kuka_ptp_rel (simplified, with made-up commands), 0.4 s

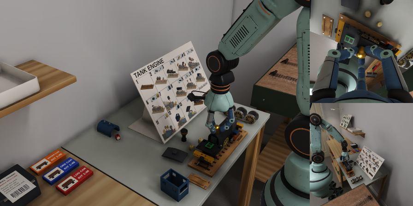R joints 32 -4 140 8 36 79, 226 -147 128, 0 0 -100, -45 -89 0, 19, tips 0 -17 145, 15 8 146, -15 9 146. Torso joints 243. Base. Camera 191 708 744, 24 -82 -52, -96 -26 -3

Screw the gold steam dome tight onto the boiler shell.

PTP_REL {A1 0.03, A2 0.12, A3 -0.14, A4 -0.09, A5 0.25, A6 18.94}
GRIP(3.9)
